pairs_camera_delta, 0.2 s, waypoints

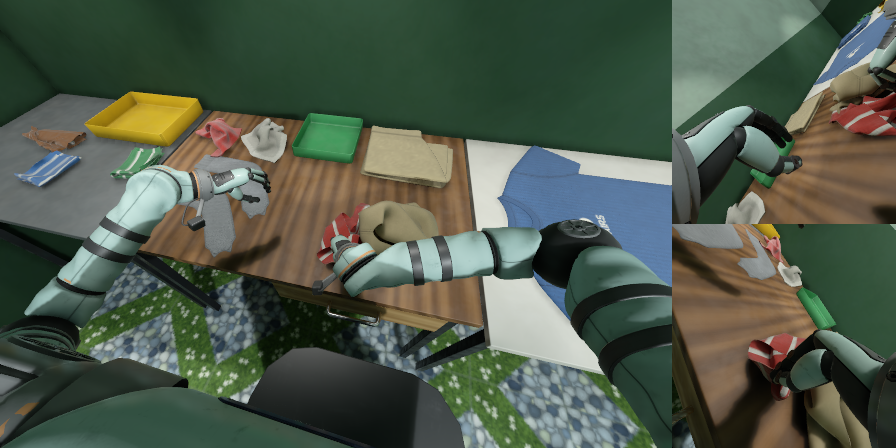R 8 89 607, 0 52 86, -22 -84 51, 0, tips 10 34 104, 17 33 102, 2 40 106. L -180 -73 587, 40 29 87, -71 70 9, 22, tips 13 -22 104, 18 -57 105, 4 -57 105. Base. Head 14 49. Camera 1382, -2 -58 -81

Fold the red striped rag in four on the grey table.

R: position x=-2 y=-6 z=-6 rotation rx=+1.1 ry=-0.1 rz=+0.0 thumb thumb_x=+7 thumb_y=+33 thumb_z=-20 index index_x=-3 index_y=-16 index_z=-11 middle middle_x=+3 middle_y=-14 middle_z=-8 | L: position x=+0 y=+0 z=+0 grip=-1 thumb thumb_x=-1 thumb_y=+1 thumb_z=+0 index index_x=+0 index_y=+0 index_z=+0 middle middle_x=+0 middle_y=+0 middle_z=+0 | head pan=-0.1 tilt=+0.0
